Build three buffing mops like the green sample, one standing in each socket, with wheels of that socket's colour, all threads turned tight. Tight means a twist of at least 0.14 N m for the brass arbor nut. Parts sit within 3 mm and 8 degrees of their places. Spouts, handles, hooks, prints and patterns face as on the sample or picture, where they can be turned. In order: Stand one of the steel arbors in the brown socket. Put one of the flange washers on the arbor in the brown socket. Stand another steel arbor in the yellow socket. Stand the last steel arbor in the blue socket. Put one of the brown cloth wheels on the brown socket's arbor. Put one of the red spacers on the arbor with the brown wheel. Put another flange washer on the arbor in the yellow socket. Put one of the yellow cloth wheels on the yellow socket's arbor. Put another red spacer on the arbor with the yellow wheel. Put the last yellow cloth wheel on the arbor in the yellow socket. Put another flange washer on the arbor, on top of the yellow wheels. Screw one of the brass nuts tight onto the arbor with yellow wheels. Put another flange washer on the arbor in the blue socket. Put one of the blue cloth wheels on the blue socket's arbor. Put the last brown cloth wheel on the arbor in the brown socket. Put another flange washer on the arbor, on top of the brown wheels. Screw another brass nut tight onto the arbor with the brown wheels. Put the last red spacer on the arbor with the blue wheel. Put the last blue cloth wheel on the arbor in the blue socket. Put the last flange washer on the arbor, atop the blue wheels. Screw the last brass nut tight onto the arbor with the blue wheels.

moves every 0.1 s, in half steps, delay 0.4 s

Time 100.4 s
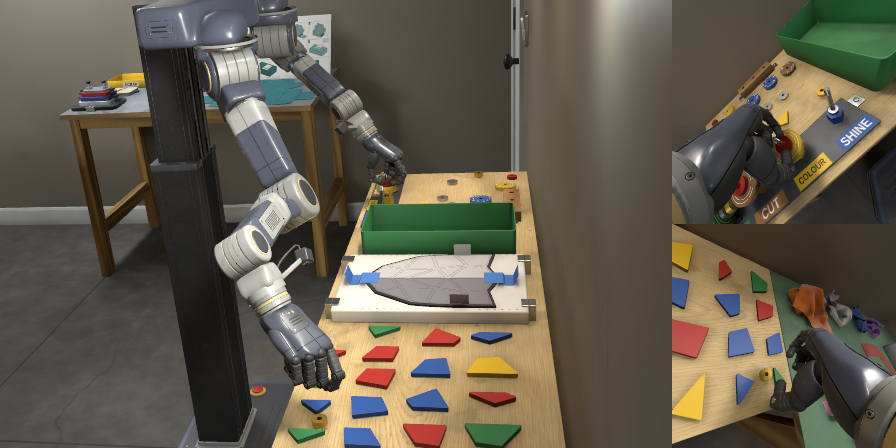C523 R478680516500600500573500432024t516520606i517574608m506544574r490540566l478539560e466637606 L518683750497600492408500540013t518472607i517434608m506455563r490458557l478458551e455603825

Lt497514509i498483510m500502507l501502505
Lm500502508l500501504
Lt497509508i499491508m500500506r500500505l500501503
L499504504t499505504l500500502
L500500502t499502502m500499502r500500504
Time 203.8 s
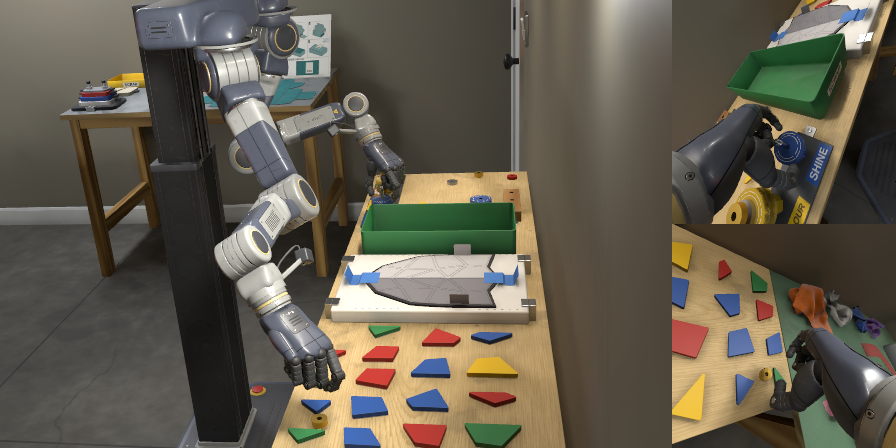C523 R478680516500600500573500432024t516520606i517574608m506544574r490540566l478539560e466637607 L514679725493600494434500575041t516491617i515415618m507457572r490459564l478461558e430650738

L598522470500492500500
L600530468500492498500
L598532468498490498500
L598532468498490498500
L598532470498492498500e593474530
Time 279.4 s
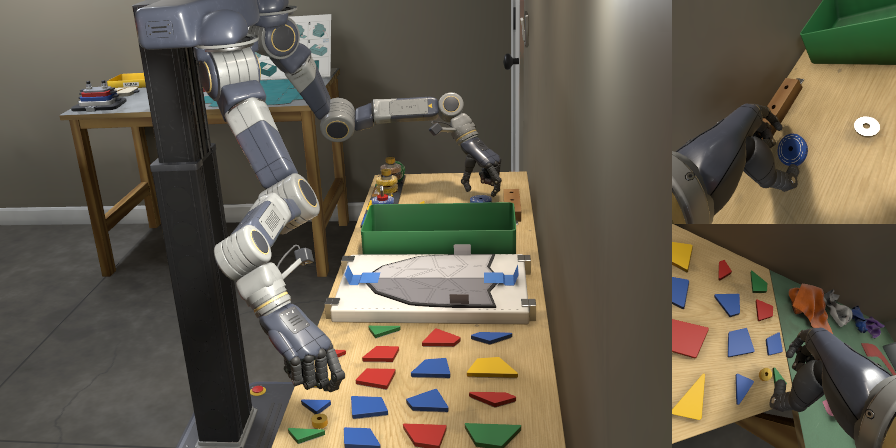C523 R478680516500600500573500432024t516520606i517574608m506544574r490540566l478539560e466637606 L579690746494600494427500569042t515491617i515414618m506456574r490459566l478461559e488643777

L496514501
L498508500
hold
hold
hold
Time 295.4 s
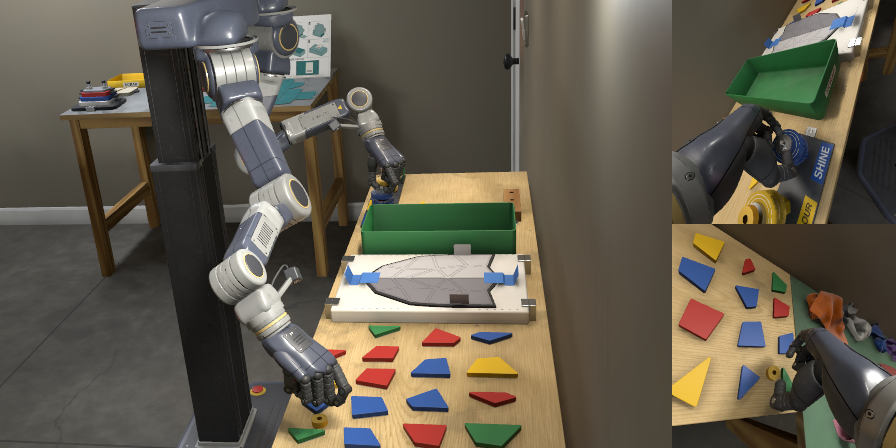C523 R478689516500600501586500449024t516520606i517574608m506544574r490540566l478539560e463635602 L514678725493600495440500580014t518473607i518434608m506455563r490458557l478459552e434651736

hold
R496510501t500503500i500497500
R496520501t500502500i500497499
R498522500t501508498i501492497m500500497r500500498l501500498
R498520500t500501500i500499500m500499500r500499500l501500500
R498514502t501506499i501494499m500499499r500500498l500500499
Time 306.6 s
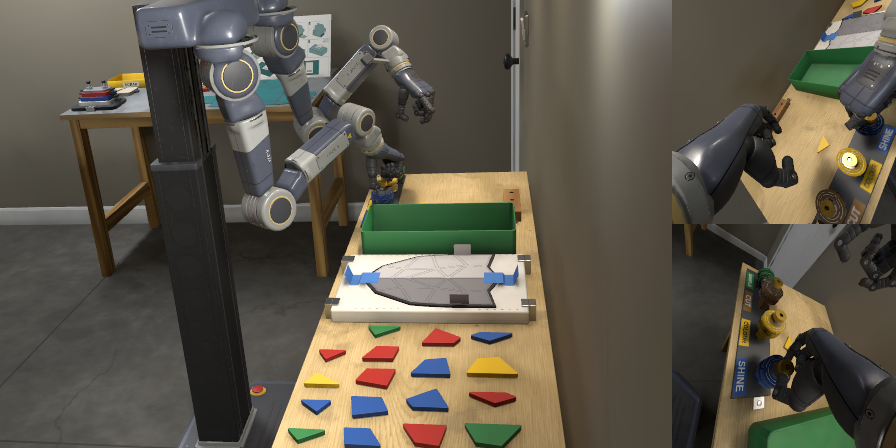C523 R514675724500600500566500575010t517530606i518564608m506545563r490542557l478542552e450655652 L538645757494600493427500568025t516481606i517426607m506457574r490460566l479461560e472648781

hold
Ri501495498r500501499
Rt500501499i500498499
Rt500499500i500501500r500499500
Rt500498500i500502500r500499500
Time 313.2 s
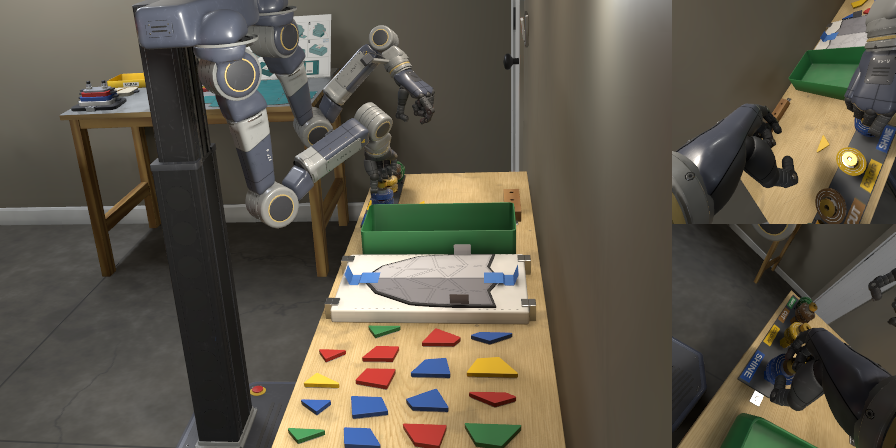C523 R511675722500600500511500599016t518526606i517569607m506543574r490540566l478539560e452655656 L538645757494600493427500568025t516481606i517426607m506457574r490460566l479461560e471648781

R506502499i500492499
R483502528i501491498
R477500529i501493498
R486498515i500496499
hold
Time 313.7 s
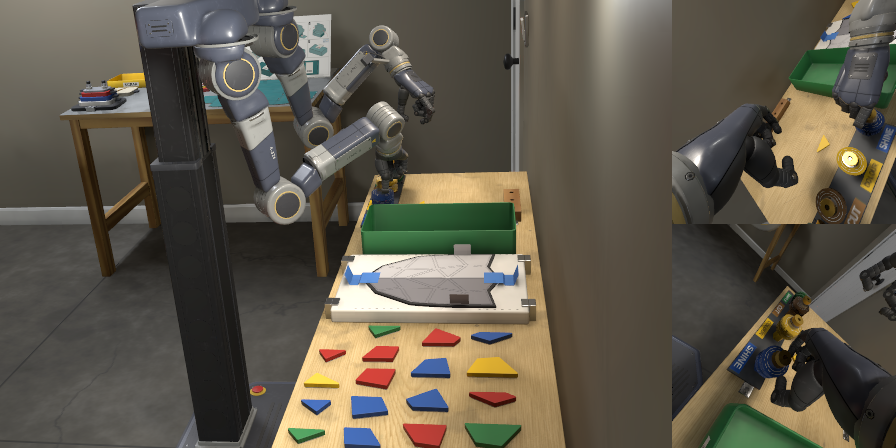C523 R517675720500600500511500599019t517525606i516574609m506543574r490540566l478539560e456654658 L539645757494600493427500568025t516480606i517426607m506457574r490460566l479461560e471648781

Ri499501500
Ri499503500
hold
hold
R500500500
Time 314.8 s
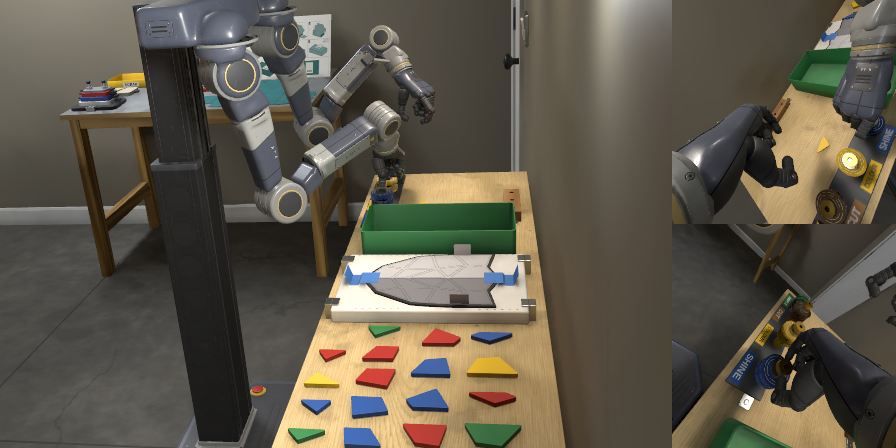C523 R516675725500600500511500599016t517525606i517568607m506543574r490540566l478539560e458653659 L538645757494600493427500568025t516481606i517426607m506457574r490460566l479461560e471648781

R470500515t503501500
R473500517t504502500
R475498484t504503499
R484498446
R503500451t500501499
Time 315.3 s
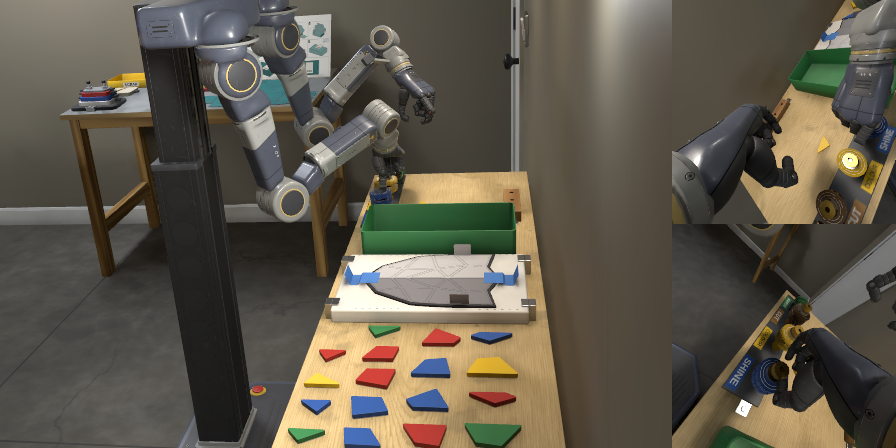C523 R514675727500600500511500599017t514524607i517568607m506543574r490540566l478539560e457653659 L539645756494600493427500568025t516480606i517426607m506457574r490460566l479461560e471648781

R522500478t499500500
R529500491
R529500491i500500501
R529500481
R527500479i500496500
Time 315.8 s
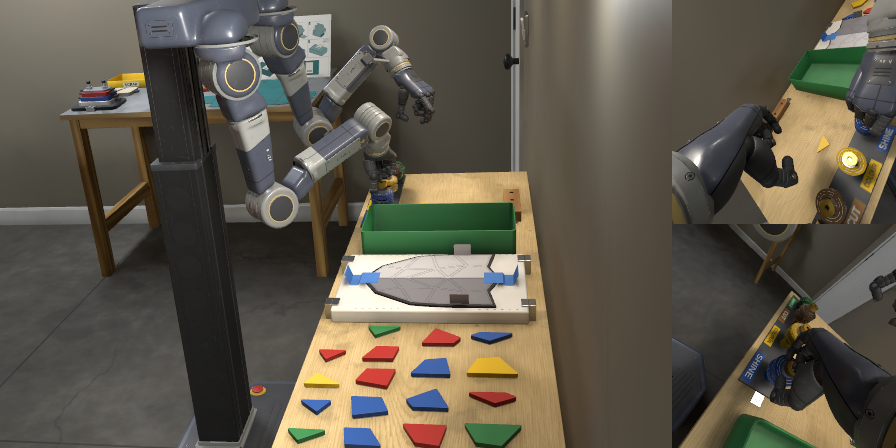C523 R510675722500600500511500599016t518526606i517569607m506543574r490540566l478539560e452655656 L538645757494600493427500568025t516481606i517426607m506457574r490460566l479461560e471648781

R523502512i500492498
R513502550i501491498
R492498546i500497499
R473496521i500501500
R467498506
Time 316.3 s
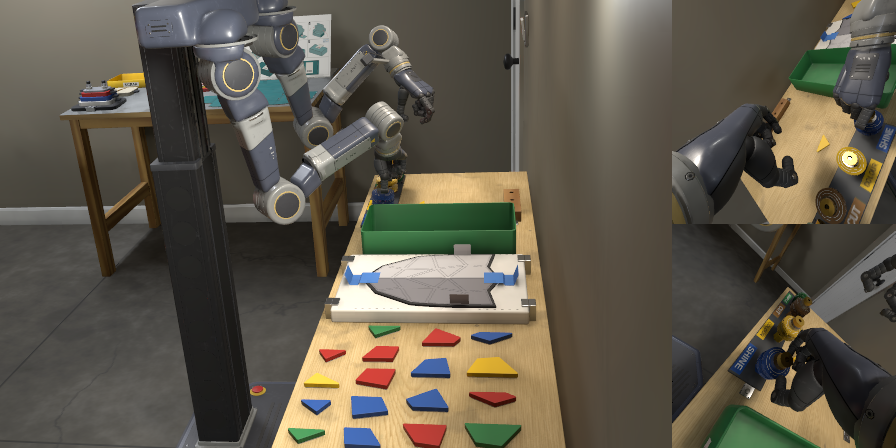C523 R517675720500600500510500599019t517525606i516575609m506543574r490540566l478539560e457654658 L539645757494600493427500568025t516481606i517426607m506457574r490460566l479461560e471648781

R469500506
R472500515
R475500517t503501499
R475500484t503502499
R483500448
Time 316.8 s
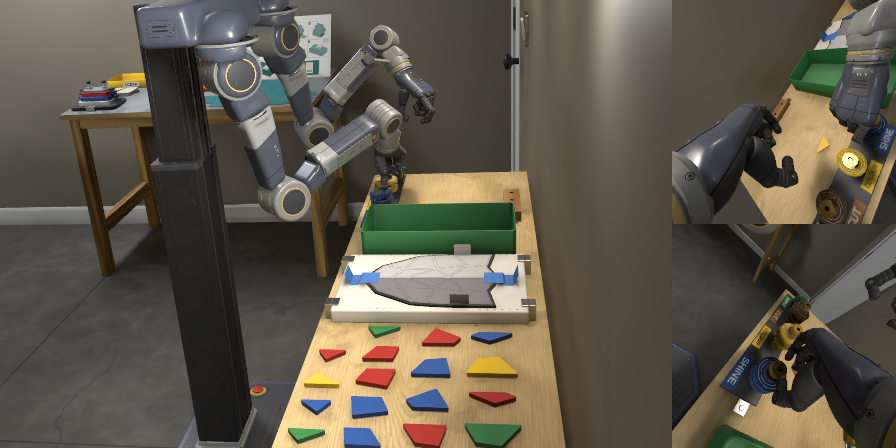C523 R515675727500600500511500599017t515525607i517568608m506543574r490540566l478539560e458653660 L539645757494600493427500568025t516480606i517426607m506457574r490460566l479461560e471648781

R504500453
R522498478t499500500
R528498489
R528500489
R527500481
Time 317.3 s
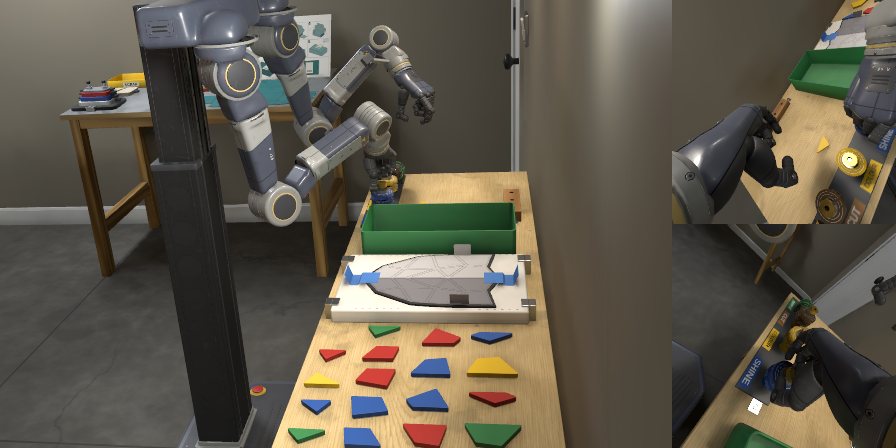C523 R509675724500600500511500599016t518525606i517569608m506543574r490540566l478539560e453655656 L538645757494600493427500568025t516481606i517426607m506457574r490460566l479461560e471648781

R527500479i499495499
R525502514i499491498e520494521
R513502550i500490498
R492498546i500496499
R473496519i500501500
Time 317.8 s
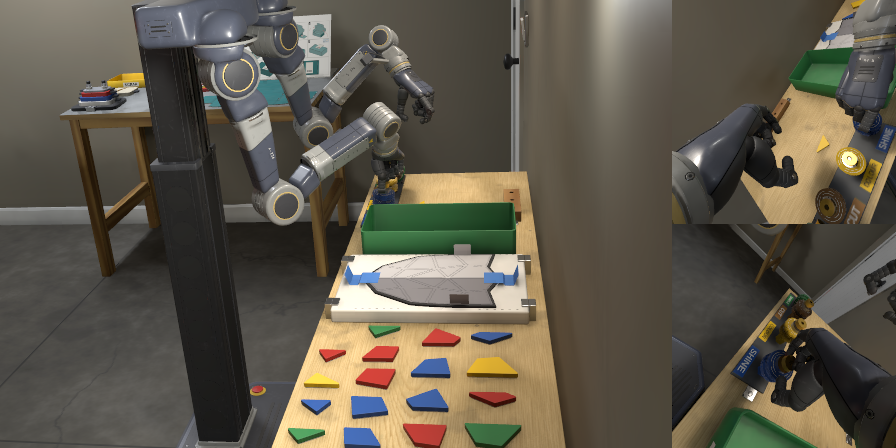C523 R515675721500600500510500600019t517525606i517575609m506543574r490540566l478539560e456654657 L538645757494600493427501568025t516481606i517426607m506457574r490460566l479461560e471648781

R467498506
R469500508t501500500
R472500515t503501500
R475500517
R475500484t504503499
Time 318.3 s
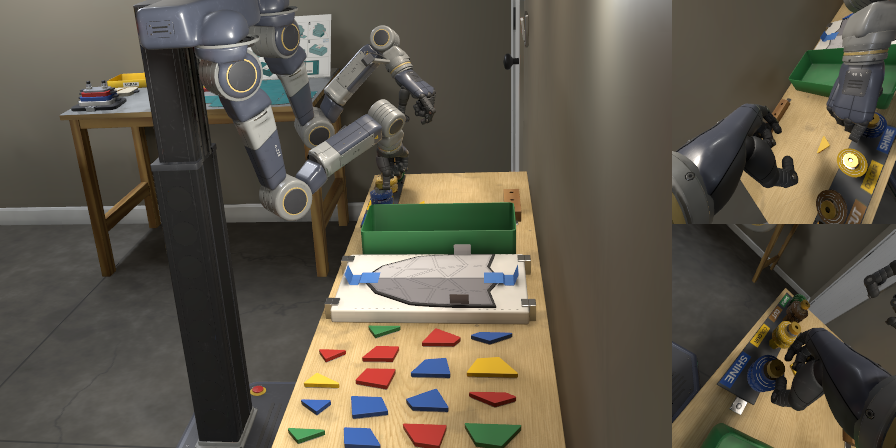C523 R517675727500600500511500599015t516525606i517567607m506543574r490540566l478539560e459653661 L539645757494600493427500568025t516481606i517426607m506457574r490460566l479461560e472648781

R482500446
R504500453t500501499
R522498478t499500500
R529498491
R529500491
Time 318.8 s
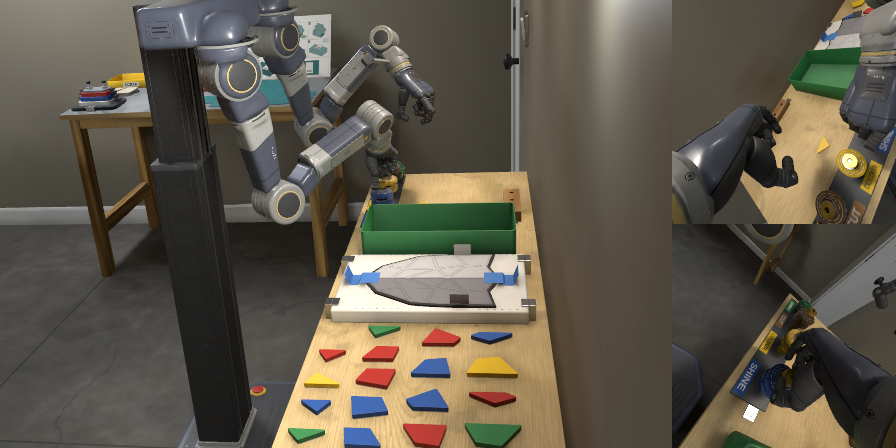C523 R510675727500600500511500599016t518525607i517568607m506543574r490540566l478539560e454654658 L539645756494600493427500568025t516481606i517426607m506457574r490460566l479461560e472648781

R529500481
R527500479
R523502512i500492499
R513502550i500491498
R492498546i500496499
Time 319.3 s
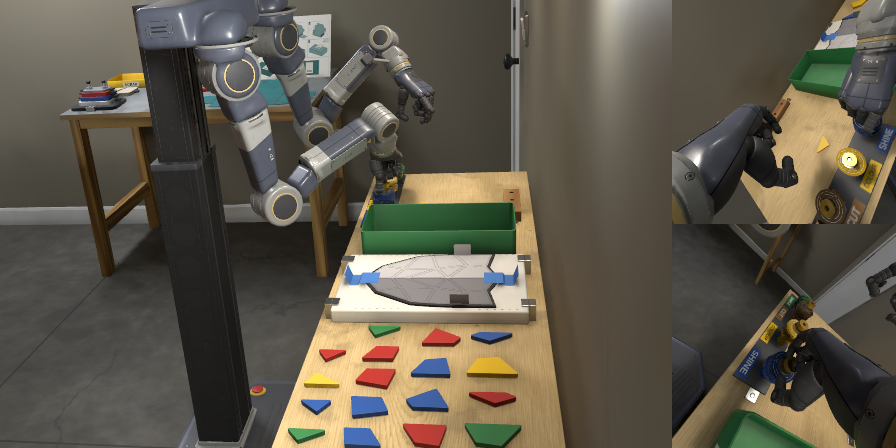C523 R514675721500600500509500600017t517526606i518572608m506543574r490540566l478539560e455654658 L538645757494600493427500568025t516480606i517426607m506457574r490460566l479461560e472648781

R473496519i500501500
R467498506
R469500508t501500500
R472500515
R477500518t503501499
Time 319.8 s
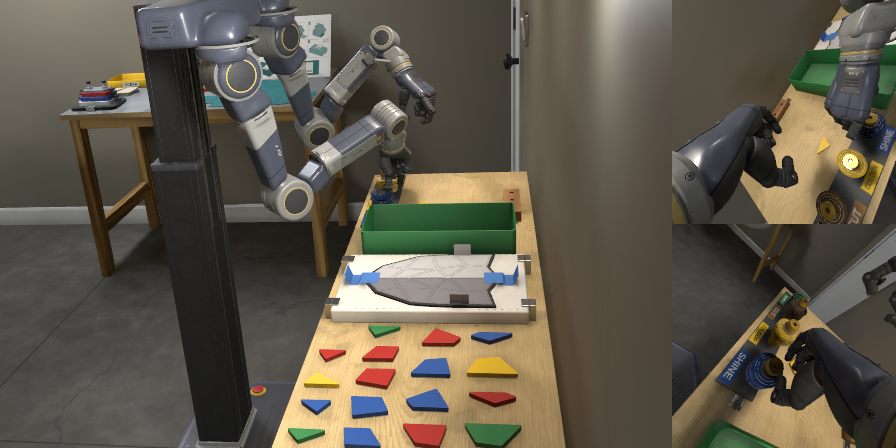C523 R518676727500600500511500599015t517525606i517567607m506543574r490540566l478539560e460653661 L539645756494600494427500568025t516480606i517426607m506457574r490460566l479461560e472648781

R495500495t503502499
R517498469t501503498
R517498469
Rt499501500
Rt499500500
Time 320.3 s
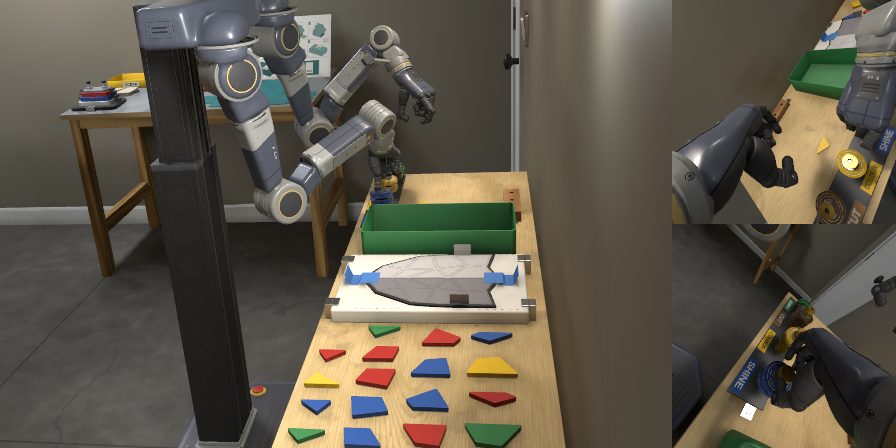C523 R512675729500600500511500599018t517523608i517569608m506543574r490540566l478539560e456654659 L539645756494600494427500568025t516480606i517426607m506457574r490460566l479461560e472648781

hold
R493498497
R477500488
R466500478
R487500482
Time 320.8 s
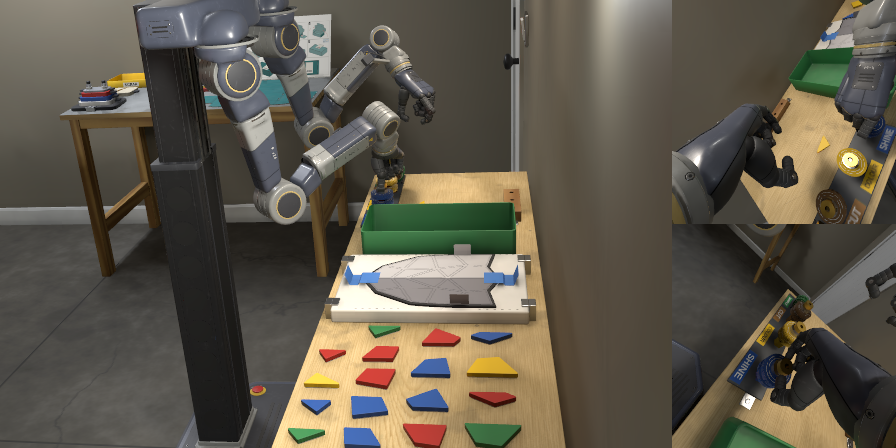C523 R514675724500600500511500599015t517526606i517569608m506543574r490540566l478539560e456654659 L539645757494600493427500568025t516480606i517426607m506457574r490460566l479461560e472648781

R515500491
R528500495
R529498491
R529498481
R529500479i499496499
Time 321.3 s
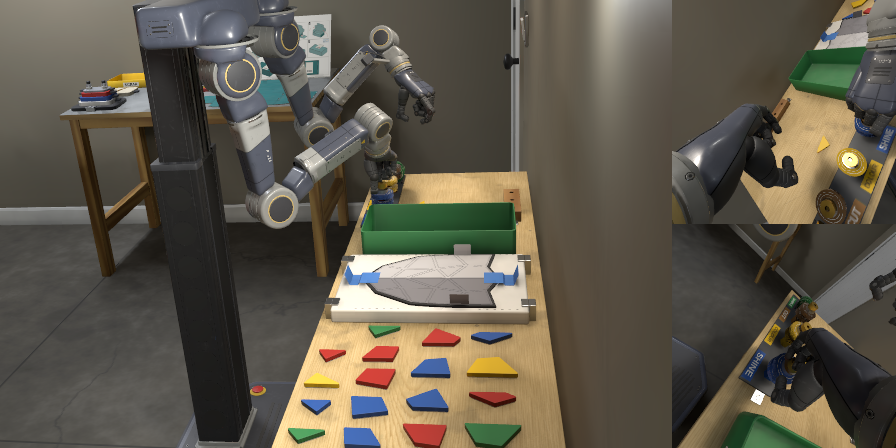C523 R510675721500600500511500599016t517526606i517569608m506543574r490540566l478539560e452655656 L538645757494600493427500568025t516480606i517426607m506457574r490460566l479461560e472648781

R524502512i500492498
R513502550i501491498
R492498546i500496499
R473498519i499500500
R467498506i500502500
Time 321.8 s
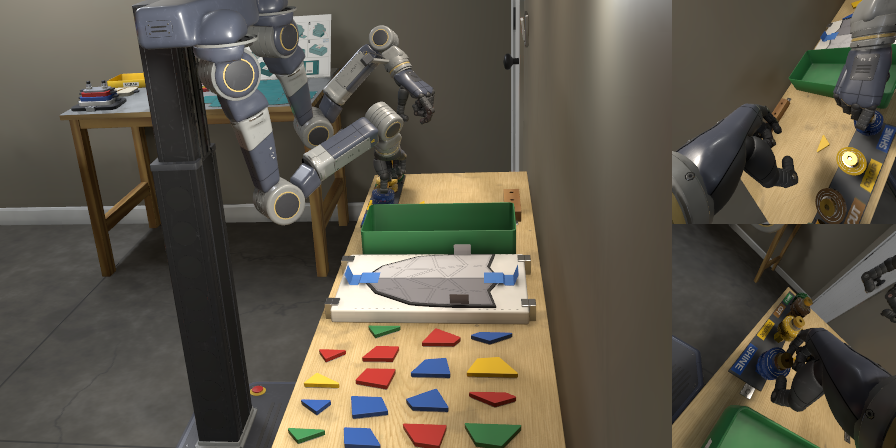C523 R517675720500600500510500599019t517526606i516575609m506543574r490540566l478539560e457654658 L539645757494600493427500568025t516481606i517426607m506457574r490460566l479461560e472648781

R469498508
R472500515
R473500517t504501500
R475500484t504502499
R483500448t502503499
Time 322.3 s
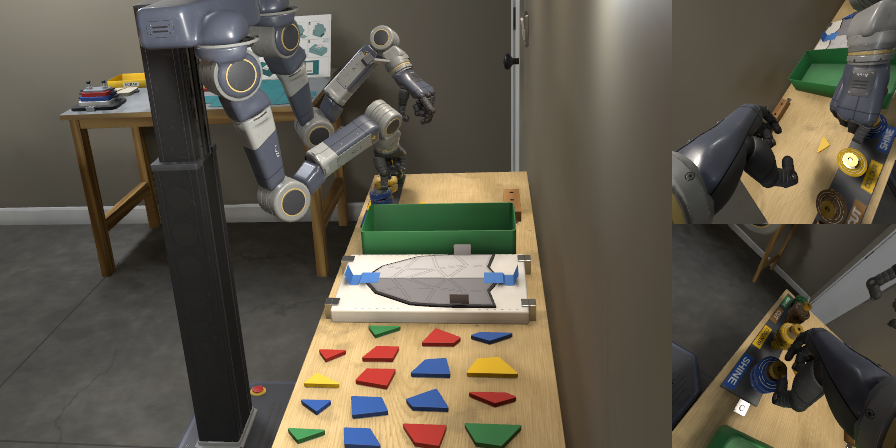C523 R515675727500600500511500599016t515525606i517568607m506543574r490540566l478539560e458653660 L539645757494600493427500568025t516481606i517426607m506457574r490460566l479461560e472648781

R504500453t500501499
R522498478t499500500
R529498491
R529500491
R529500483i499499501
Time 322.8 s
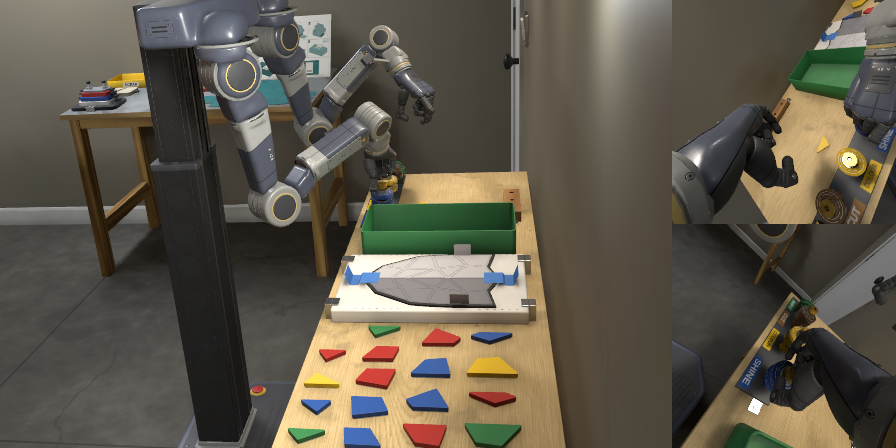C523 R509676724500600500511500599016t518525606i517569607m506543574r490540566l478539560e453655656 L538645757494600493427500568025t516481606i517426607m506457574r490460566l479461560e471648781

R533500480
R537500512i497497501e522492520
R539502546
R511502541i498495499
R478498516i500499499
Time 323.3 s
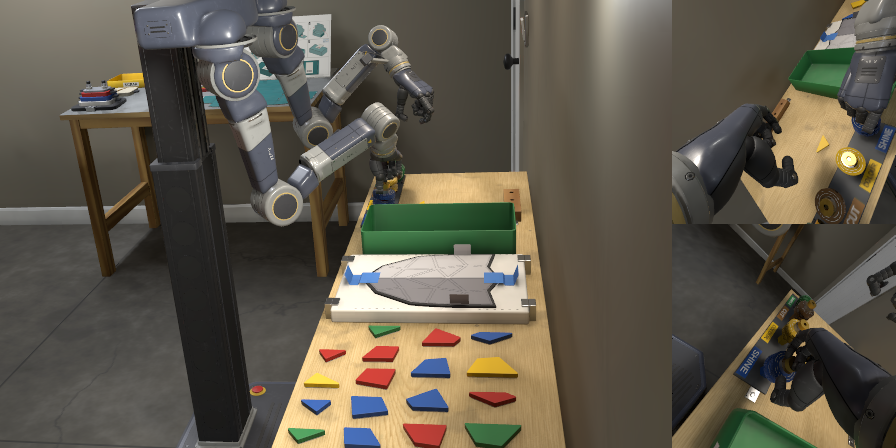C523 R513675721500600500508500600017t518525606i519571607m506543574r490540566l478539560e455654657 L538645757495600493427501568025t516480606i517426607m506457574r490460566l479461560e472648781

R463496507
R463498509
R470500515
R477500516
R475500486t504503499
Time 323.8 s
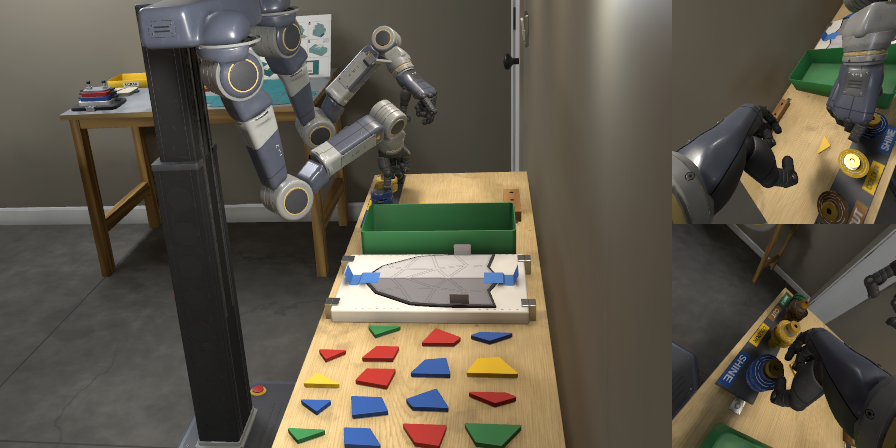C523 R517676727500600500511500599016t517525606i517568608m506543574r490540566l478539560e459653661 L540645756494600493427500568025t516480606i517426607m506457574r490460566l479461560e472648781

R473500454t506503498
R498500456t502502499
R520498478t500500499
R528500489t499499500
R528500489
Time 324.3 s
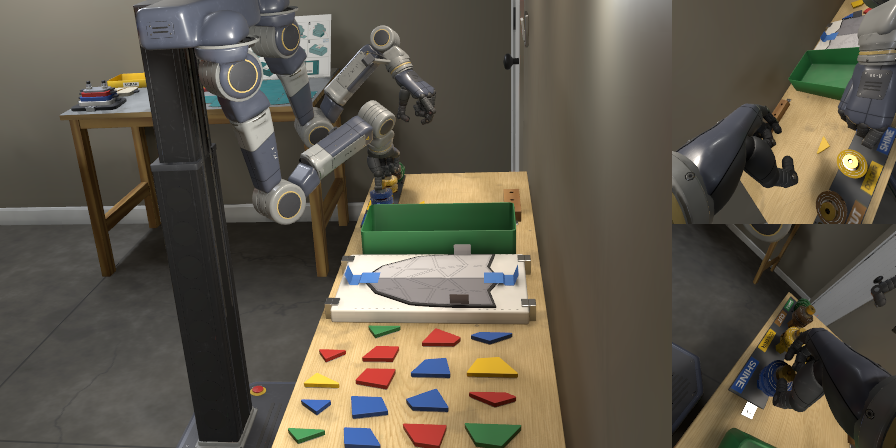C523 R511676727500600501510499599017t516524607i517568608m506543574r490540566l478539560e454654658 L539645756494600494427500568025t516480606i517426607m506457574r490460566l479461560e472648781

R529498483
R529500479i499500501
R518500501
R507498525
R504500524i498497500
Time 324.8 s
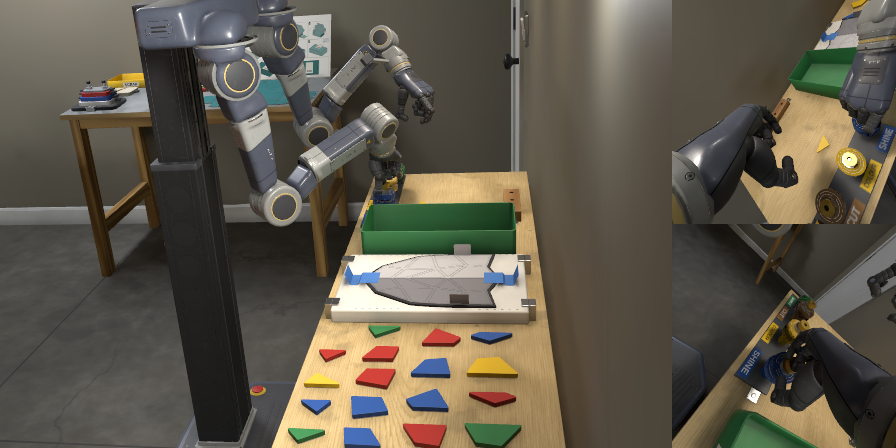C523 R513675721499600500509500600016t517525606i518569607m506543574r490540566l478539560e455654658 L538645757494600493427500568025t516480606i517426607m506457574r490460566l479461560e471648781

R500500510
Ri500499499
hold
hold
hold
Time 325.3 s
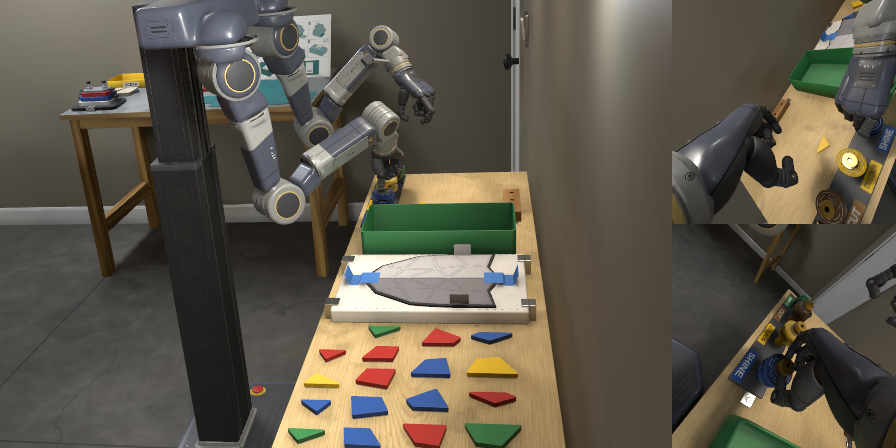C523 R515675724500600500510500599017t517525606i517569608m506543574r490540566l478539560e456654659 L539645756494600493427500568025t516480606i517426607m506457574r490460566l479461560e472648781

R518502511
R530502521
R509500517i500501500
R479498506
R466498502
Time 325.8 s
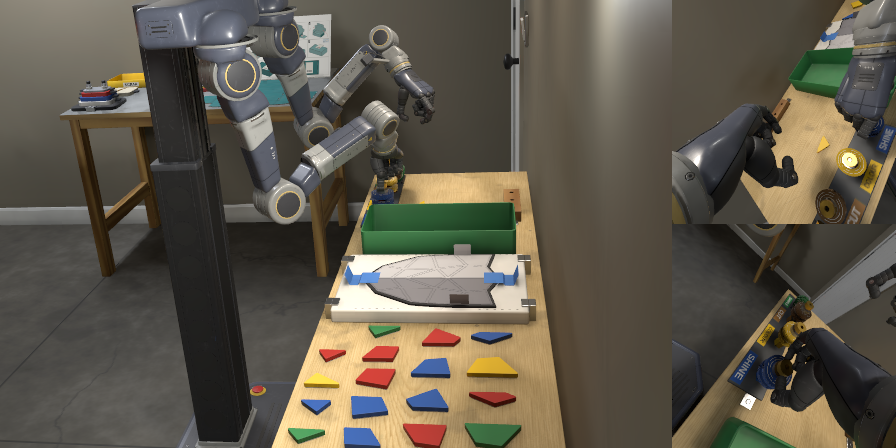C523 R514675724500600500511500599016t517525606i517568607m506543574r490540566l478539560e456654659 L538645757494600493427500568025t516481606i517426607m506457574r490460566l479461560e472648781

R467498508t501501500
R471500517
R477500520t503502500
R491500497t505503499
R503498473t507504499
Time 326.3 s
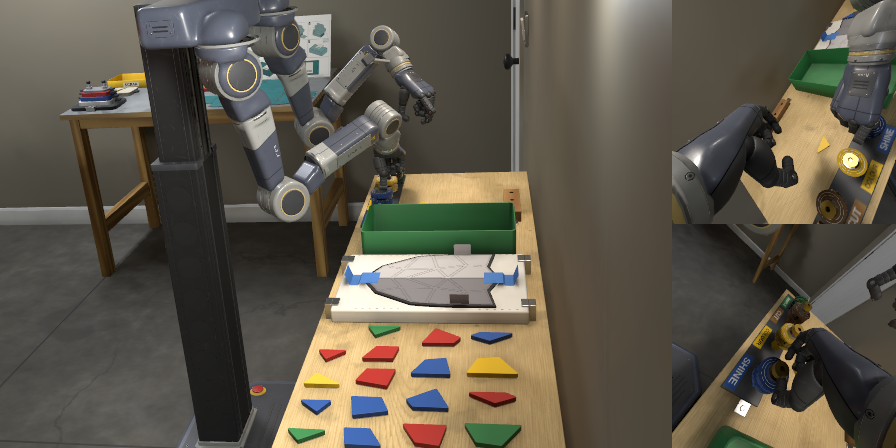C523 R515676727500600500511500599017t516524606i517569607m506543574r490540566l478539560e457653660 L539645757494600493427500568025t516480606i517426607m506457574r490460566l479461560e472648781

R509498472t504504498
R504500487t501501499
Rt499500500
Rt498499501
hold
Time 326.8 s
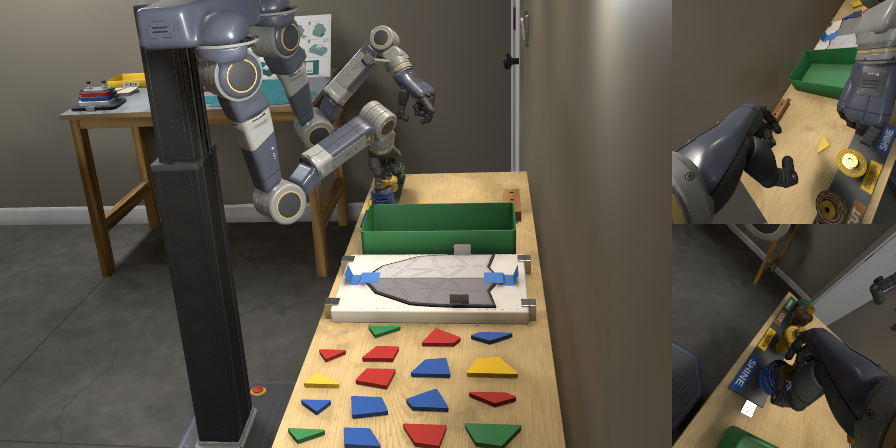C523 R513675726500600500511500599017t518525606i517569607m506543574r490540566l478539560e456654659 L539645757494600493427500568025t516481606i517426607m506457574r490460566l479461560e471649781

hold
R500498500t500505500i500495500
hold
hold
R498500500t500500499
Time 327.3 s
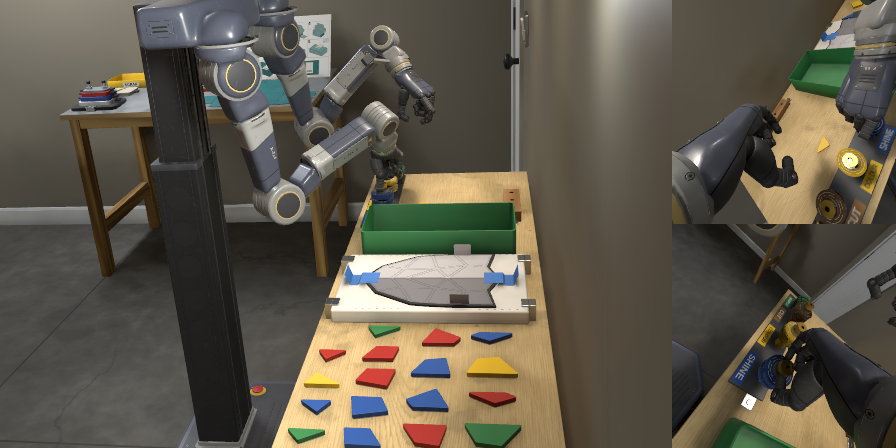C523 R514675724500600500511500599016t518526606i517569607m506543574r490540566l478539560e456654659 L539645757494600493427500568025t516480606i517426607m506457574r490460566l479461560e472648781

R498500502t500507496i501492496m500500498r500500498l501500498
R499500506t501514493i503486492m500500497r500500497
R499500508t501517492i503484491m500500497l501500497
R500500510t502514495i503486494m500500497r500500497
R500498512t501510497i502490496m500500497r500500497l501501497
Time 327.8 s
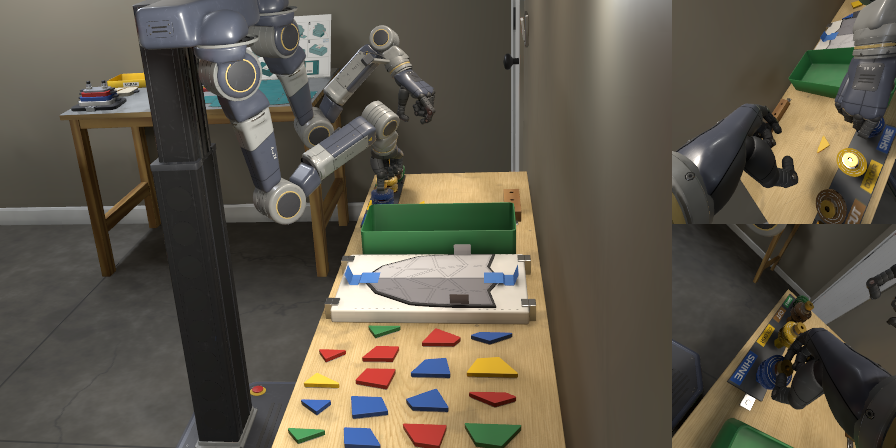C523 R514675725500600500511500599011t517528606i517566608m506543574r490540566l478539560e456654659 L539645757494600493427500568025t516480606i517426607m506457574r490460566l479461560e472648781

R499498514t500509497i501491496m500500497
Rt500512496i501490495m500500497r500500497l500500498
Rt500515494i502489494m500500497l500500498
Rt500517492i503488493m500500497r500501497l500500498
Rt500519491i503486492m500500497l500501498
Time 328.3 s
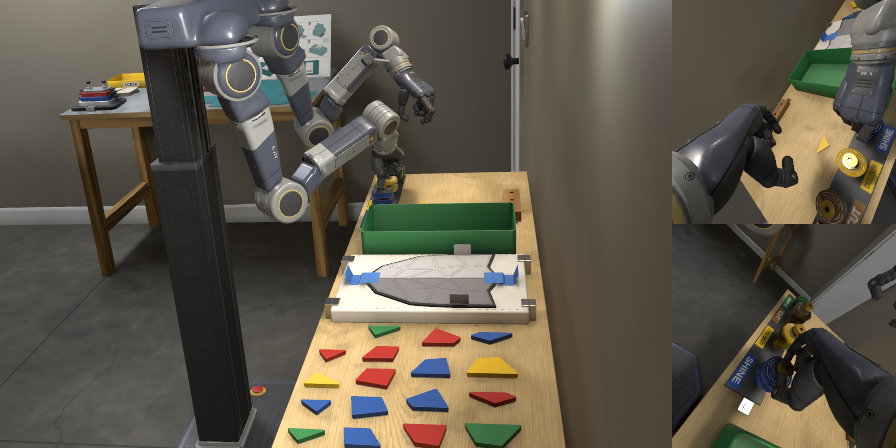C523 R515676727500600500511500599009t519529606i518563607m506543570r490540562l479539556e457653660 L539645756494600493427500568025t516480606i517426607m506457574r490460566l479461560e472648781

Rt500520490i503484490r500501498
Rm500501498r500501498l500501499
Rl500501499
Rm500501499r499501499
hold
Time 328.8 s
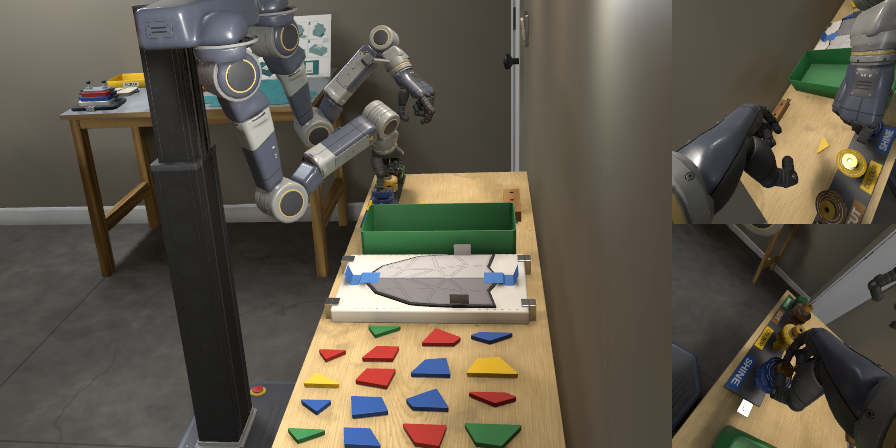C523 R514676727500600500511500599009t520529606i519562607m506544565r490541558l479540553e457653660 L539645756494600494427500568025t516480606i517426607m506457574r490460566l479461560e472648781

Ri500488492r500501500
hold
R503498508498502500500
R506498509498516500500
R506498511500530498500
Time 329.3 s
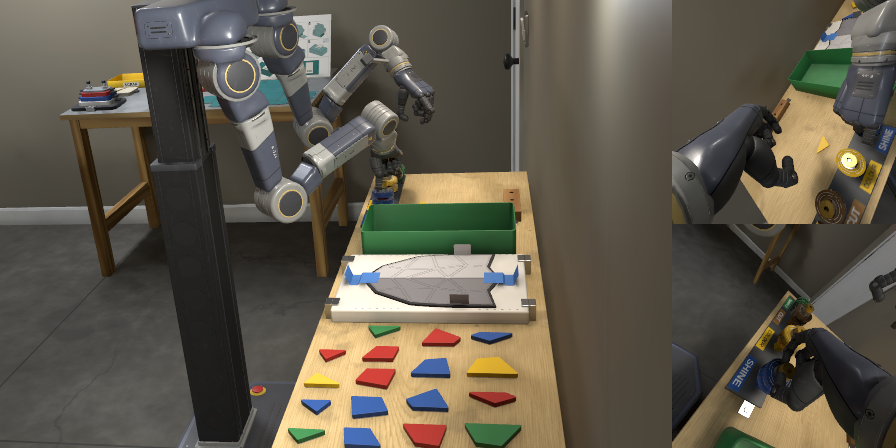C523 R514676727500600500511500599007t520530606i521560606m506545563r490542556l478541551e457653660 L538645756494600494427500568025t516480606i517426607m506457574r490460566l479461560e472648781

R508498509500538498500
R510498508500540500500
R512498508500540498500
R515496503500536498500t499516492i499492498
R513496502500522498500
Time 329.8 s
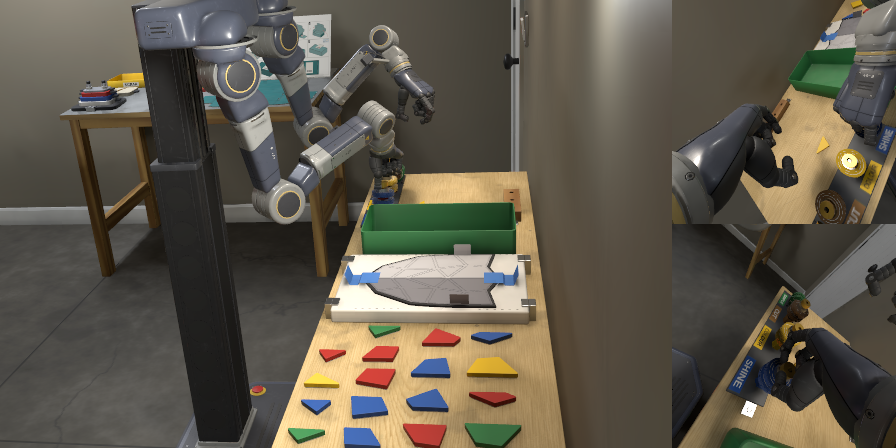C523 R514676727500600500522500598005t520532606i525558606m506545563r490543556l478541551e455654659 L538645756494600494427500568025t516480606i517426607m506457574r490460566l479461560e472648781

R508498497500508500500i500491497
Rt499515492i502488494
Rt496500503i499500504m500499512r500498510l501498508
Rt496501503
Rt496500501i499502502
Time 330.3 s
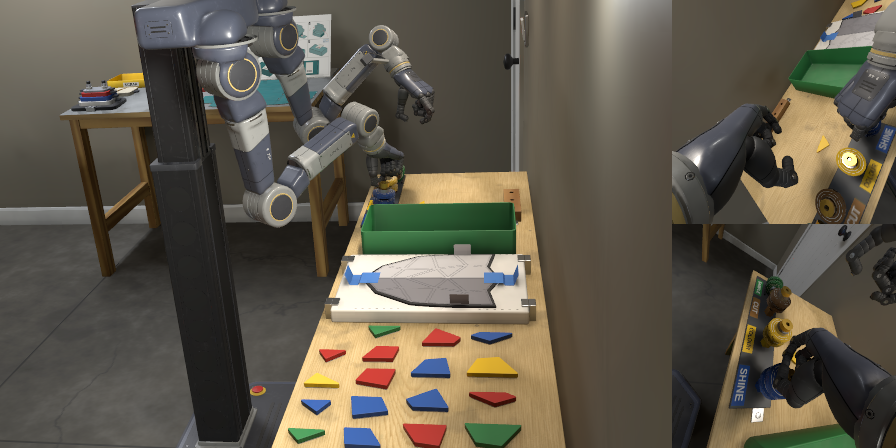C523 R514676729500600500551500586000t521541603i520551603m506545563r490543556l478541551e451655658 L538645757494600493427500568025t516480606i517426607m506457574r490460566l479461560e472648781

Rt498508495i502493496m500501501r500500501l500500501
R500500498t499516489i503486490m500500497r500500497l500500498
Rt500520486i503483487
Rt500519487i500485489m500500497r500500497l501500497
Rt501518487i503485488m500500497r500500497
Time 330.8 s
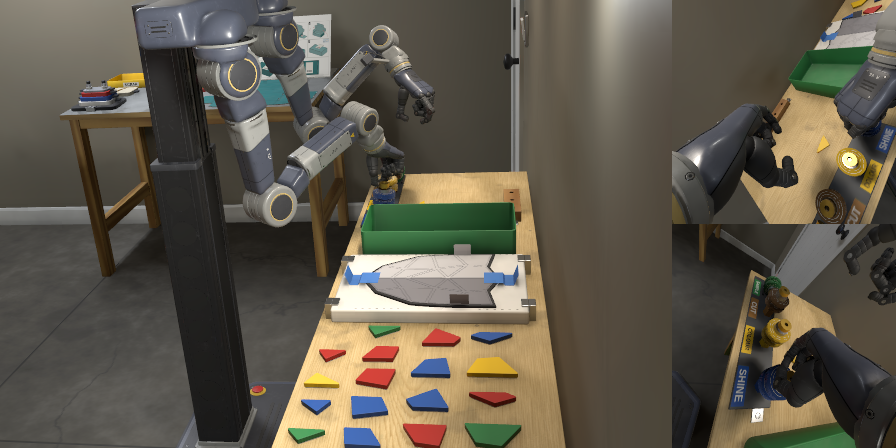C523 R515675729500600500551500586000t521540607i519552608m506543574r490540566l479539559e451655658 L538645757494600493427500568025t516481606i517426607m506457574r490460566l479461560e472648781

Rt501517487i504486488m500500497l501501498
R502498489t501515488i503487489l500500498
R503500473500496500500t499506494i501497495m500500501r500500501l500500501
R503500463t498491500i499513501m500499503r499500503l500499504
R505500471t497481502i498522502m500498504r500500504
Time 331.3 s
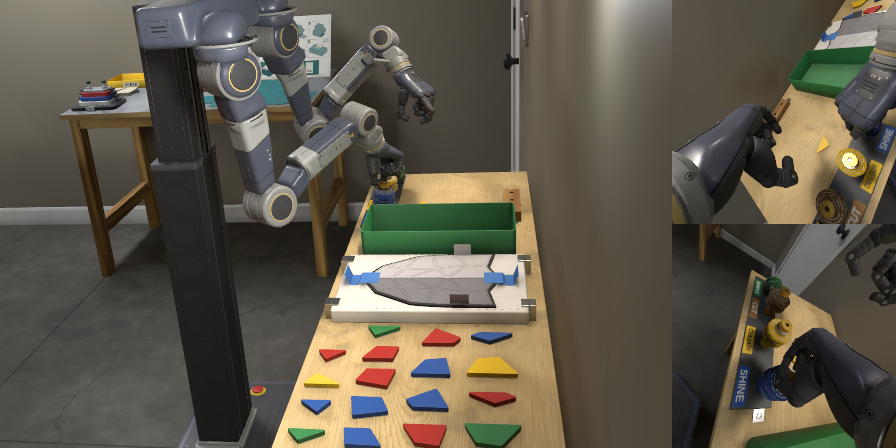C523 R514675729500600500551500586000t520541606i520550606m506544570r490540562l479539556e451655657 L539645757494600493427500568025t516480606i517426607m506457574r490460566l479461560e472648781

Rt496480503i497521503m500499503r500500504l500500504
R506500489502500500500t495483503i499512501m500501503r500500502l500500502
R499498496t498493500i500502500r500500501
Rt500500499i500498500r500500501
hold
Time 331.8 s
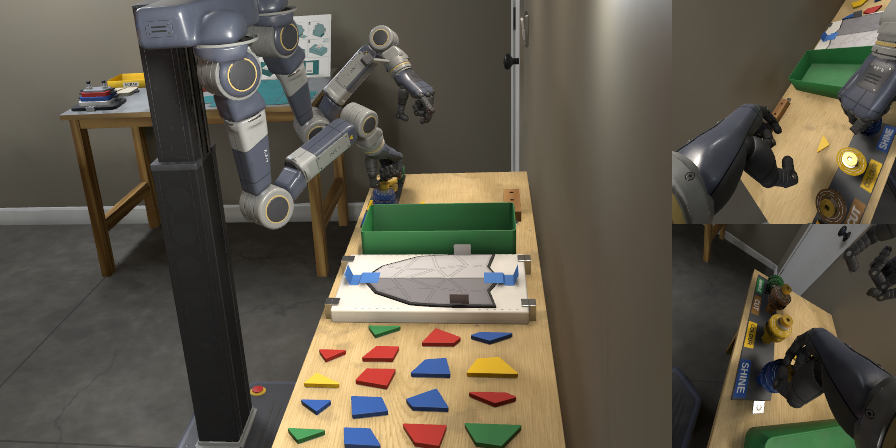C523 R514675725500600500549500587002t521536605i518562607m506542571r490540563l479539558e449655656 L538645757494600493427500568025t516481606i517426607m506457574r490460566l479461560e472648781

Rt500503500
Ri500499500
Rt500503500i500496500
R498498498t500503500i500496500
R496500501t500504500i500495500
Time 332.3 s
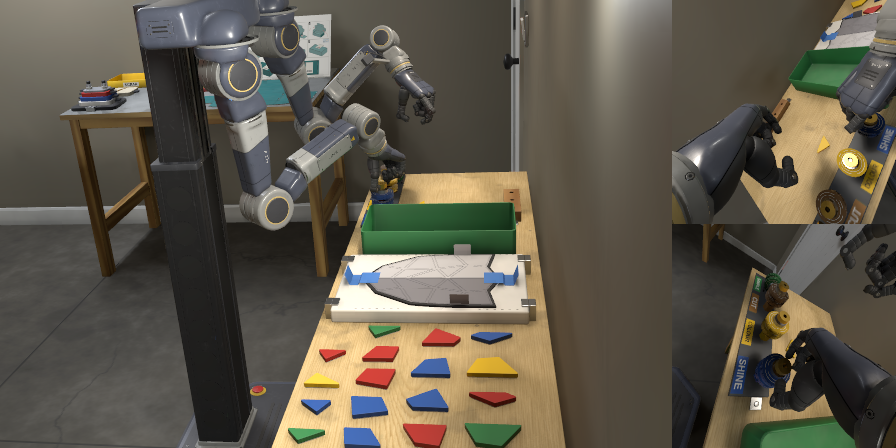C523 R515675724500600501550499587021t517522606i517572608m506543574r490540566l479539560e449655655 L539645757494600493427500568025t516480606i517426607m506457574r490460566l479461560e472648781

Ri501495500
R498500502t501503500i501495500
Ri501495500
R501500504t500499499i500499499
R503500508t500507497i501492496m500500498r500500498l500500498
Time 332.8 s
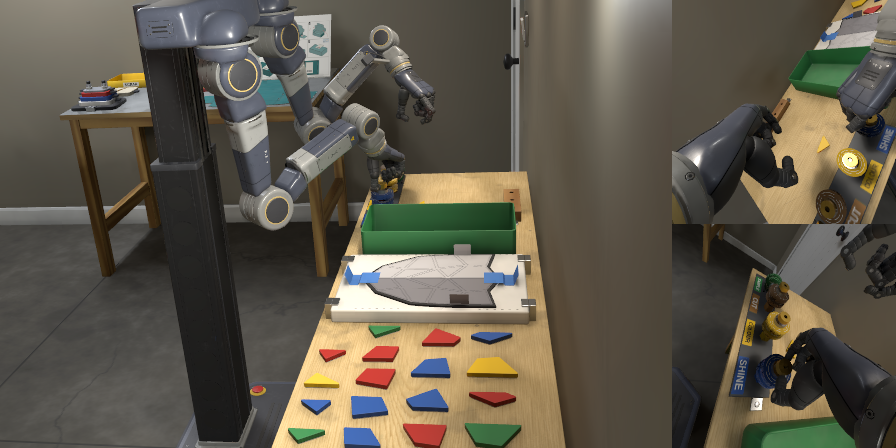C523 R514675724500600501550499587014t517526606i517567608m506543574r490540566l479539560e449655655 L539645757494600493427500568025t516480606i517426607m506457574r490460566l479461560e472648781

R504500509t501515494i503486492m500500497r500500497
R504498509t502519492i504483490m500500497l501500497
R504498511500500500500m500500497r500500497l501501497
Rt502520491i503482489m500500497r500500497
Rm500500497r500500497l500500498
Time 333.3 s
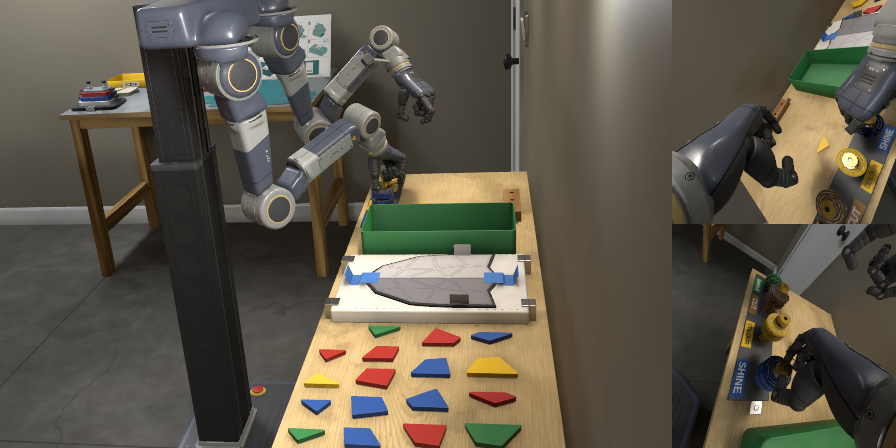C523 R515676726500600501550500587011t517528606i518562607m506543573r490540565l479539559e450655656 L539645757494600493427500568025t516480606i517426607m506457574r490460566l479461560e472648781

Ri504482489m500500497r500500497l500500498
Rm500500497l500500498
R501500508500504498500m500500497r500501497l500501498
R503500508500520498500
R506500509500534500500m500501498l500501498
